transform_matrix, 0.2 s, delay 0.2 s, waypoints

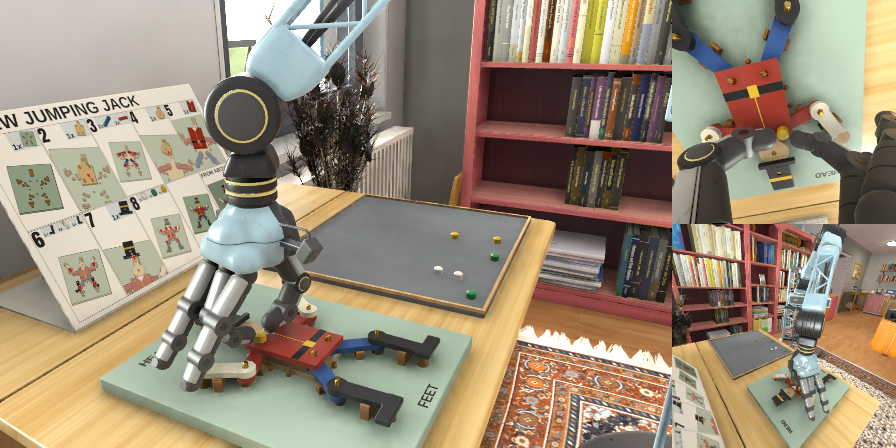R 869 -11 55, 2 2 -100, 86 52 3, 16, tips 0 -22 158, 30 117 163, 0 17 161, -30 115 165. Base. Camera 931 579 421, -25 -90 -35, -96 28 -1
matrix: -0.518 0.855 0.024 0.869 0.856 0.517 0.017 -0.011 0.002 0.029 -1.000 0.055; gripper: 0.016; thumb: 0.000 -0.022 0.158; index: 0.030 0.117 0.163; middle: 0.000 0.017 0.161; ring: -0.030 0.115 0.165
base: 0.000 0.000 0.000

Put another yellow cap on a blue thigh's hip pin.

matrix: -0.528 0.849 0.028 0.789 0.849 0.528 0.020 -0.071 0.002 0.035 -0.999 0.095; gripper: 0.019; thumb: 0.000 -0.023 0.158; index: 0.030 0.124 0.157; middle: 0.000 0.020 0.160; ring: -0.030 0.125 0.157
base: -0.001 0.000 0.000
